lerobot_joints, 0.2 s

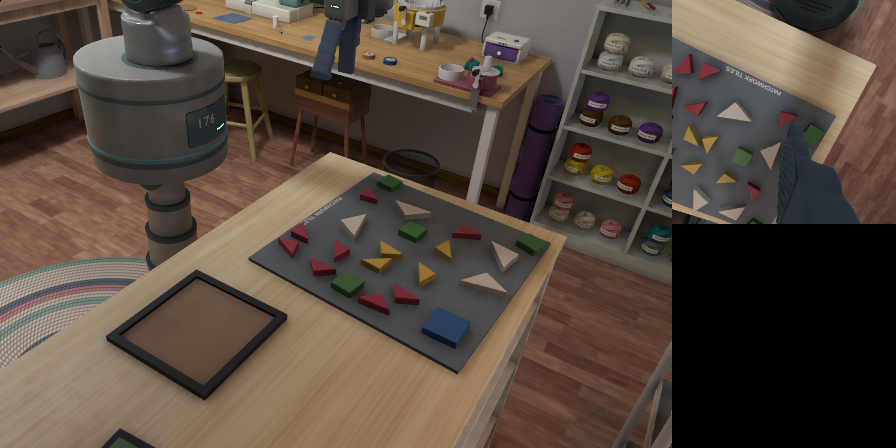R joints 3 20 109 0 51 -3, 520 -25 298, 0 0 -100, 0 100 0, 90. Torso joints 293. Base. Camera 973 -1009 676, -34 75 -57, 89 45 6
{"j1.pos": 3.3, "j2.pos": 20.1, "j3.pos": 109.0, "j4.pos": -0.1, "j5.pos": 50.9, "j6.pos": -3.2, "grip.pos": 100, "t1.pos": 293.4, "forward.pos": 0.0, "left.pos": 0.0, "turn_left.pos": 0.0}

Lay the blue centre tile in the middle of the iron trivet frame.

{"j1.pos": 3.4, "j2.pos": 20.2, "j3.pos": 108.9, "j4.pos": 0.0, "j5.pos": 51.1, "j6.pos": -3.4, "grip.pos": 100, "t1.pos": 293.3, "forward.pos": 35.4, "left.pos": -27.6, "turn_left.pos": 0.1}
